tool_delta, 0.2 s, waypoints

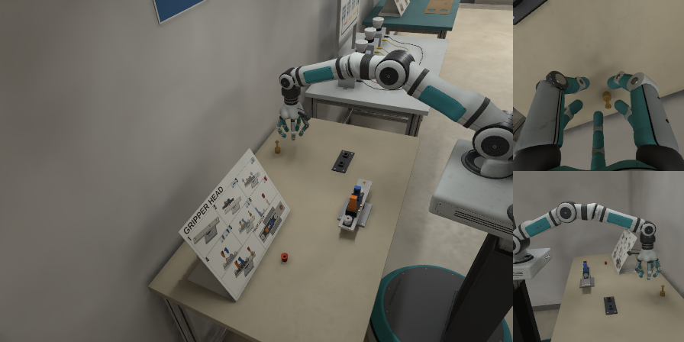R 78 865 1278, 0 100 0, -95 0 30, 56, tips 0 -36 146, 34 -11 147, 21 29 147, -21 29 146, -34 -11 147. Base. Camera 1004, -6 64 77, 100 9 0

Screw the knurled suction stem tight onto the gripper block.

R500498500500500501499t500501500i500500500m499499500r501500500l501500500 B510500500
